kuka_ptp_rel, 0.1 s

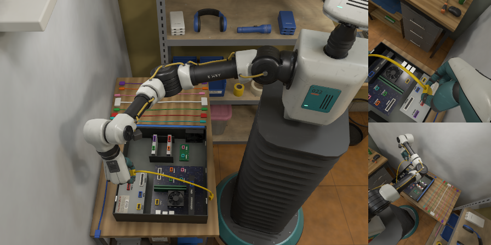R joints 17 71 86 88 -96 -16, 363 -535 285, -43 10 -90, 86 35 -38, 6, tips 15 32 124, 16 61 125, 7 45 63, -10 43 56, -22 42 50. Torso joints 445. Base. Camera 777 -242 1215, -57 -16 -81, -26 96 0

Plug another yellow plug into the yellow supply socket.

PTP_REL {A1 -0.11, A2 0.12, A3 -0.15, A4 0.15, A5 0.13, A6 -0.18}
GRIP(0.0)
